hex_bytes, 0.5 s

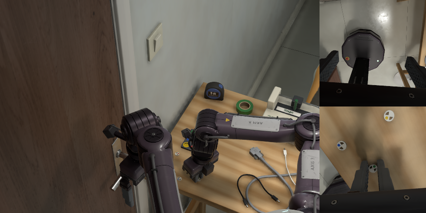R 72 1424 1030, -8 99 11, 78 0 62, 14. L -72 1053 742, 0 100 0, 61 0 79, 110. Camera 1439, -3 73 69, 100 4 0

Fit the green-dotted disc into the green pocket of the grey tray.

AAF9D46C57F58A37FDE68800800800800800800000
